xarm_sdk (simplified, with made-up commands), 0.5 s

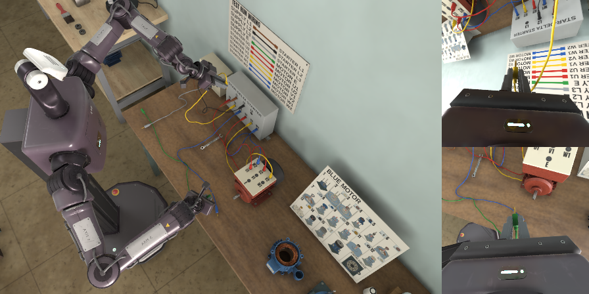R 511 -216 205, 35 44 -83, 78 -62 0, 11. L 632 172 452, 74 -1 -67, 0 100 0, 11. Base. Camera 502 -708 1520, 6 48 -87, 99 -14 0
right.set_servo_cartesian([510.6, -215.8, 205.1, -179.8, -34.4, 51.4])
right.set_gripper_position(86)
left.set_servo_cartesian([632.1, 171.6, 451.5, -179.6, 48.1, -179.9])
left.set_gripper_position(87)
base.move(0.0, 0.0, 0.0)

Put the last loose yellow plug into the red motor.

right.set_servo_cartesian([511.1, -216.0, 204.8, -179.9, -34.3, 51.5])
right.set_gripper_position(4)
left.set_servo_cartesian([632.9, 171.4, 451.3, -179.6, 48.1, -179.9])
left.set_gripper_position(1)
base.move(32.9, -72.7, 4.7)
